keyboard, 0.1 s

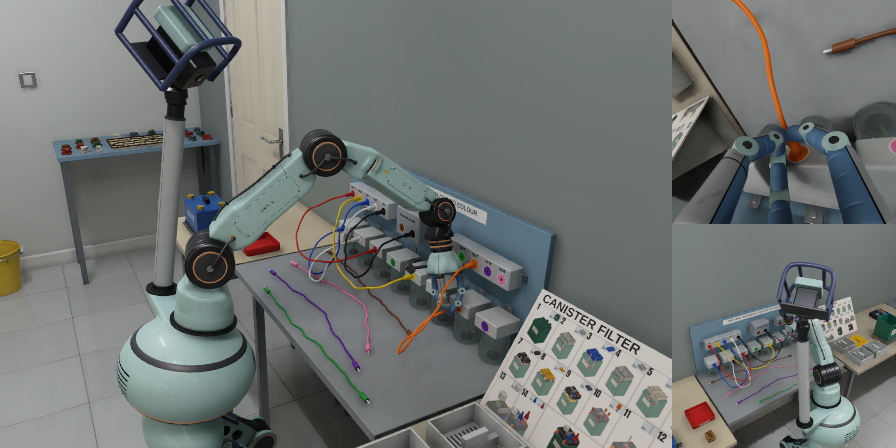R 297 757 1320, 13 93 -34, 46 24 85, 0, tips 0 -1 147, 9 6 144, -8 -4 147. Base. Camera 871, 0 37 93, 100 0 0

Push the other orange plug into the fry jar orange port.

> d2 f1 z64
